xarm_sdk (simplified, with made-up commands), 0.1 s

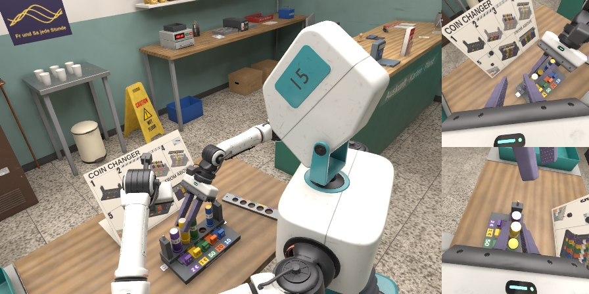R 493 64 125, 17 61 -77, 96 -27 0, 27. L 528 129 246, 39 -43 -82, -75 -66 -1, 45. Base. Camera -29 600 878, 46 -71 -53, -86 -51 -6
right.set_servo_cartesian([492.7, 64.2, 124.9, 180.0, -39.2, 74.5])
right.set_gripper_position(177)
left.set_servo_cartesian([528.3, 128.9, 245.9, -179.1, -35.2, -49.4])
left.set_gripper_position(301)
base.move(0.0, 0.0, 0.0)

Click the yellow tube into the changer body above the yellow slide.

right.set_servo_cartesian([492.0, 64.6, 121.3, 179.9, -39.3, 74.5])
right.set_gripper_position(0)
left.set_servo_cartesian([528.1, 128.8, 246.1, -179.1, -35.1, -49.5])
